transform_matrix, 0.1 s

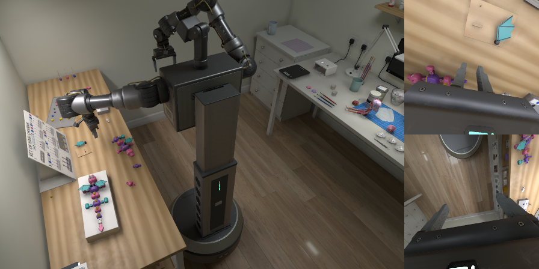R 455 34 417, 0 0 -100, 0 100 0, 110. L 439 532 92, -1 0 -100, 99 15 -1, 24. Base. Camera -1025 538 1299, 66 -33 -68, -45 -89 0
right matrix: -1.000 0.000 0.001 0.455 0.000 1.000 0.000 0.034 -0.001 0.000 -1.000 0.417; gripper: 0.110
left matrix: -0.154 0.988 -0.006 0.439 0.988 0.154 -0.004 0.532 -0.003 -0.006 -1.000 0.092; gripper: 0.024
base: 0.000 0.000 0.000

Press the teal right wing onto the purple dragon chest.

right matrix: -1.000 0.000 0.000 0.456 0.000 1.000 0.000 0.034 0.000 0.000 -1.000 0.417
left matrix: -0.119 0.993 -0.002 0.468 0.993 0.119 0.004 0.573 0.004 -0.001 -1.000 0.084
